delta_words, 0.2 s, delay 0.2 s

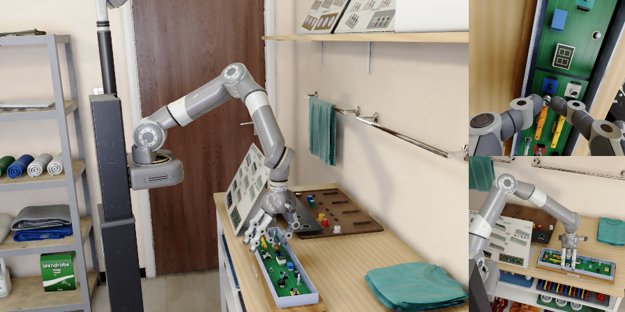R 123 649 1376, -1 100 0, -95 -1 -32, 7, tips 0 -17 176, 30 103 172, 0 14 178, -30 103 172. Base. Camera 738, -1 26 97, 100 4 0

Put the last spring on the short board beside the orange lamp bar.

R left 2 down 6 near 8 tipaway 0 close 7t500505498i500500500m500494498r500501499 B500500500
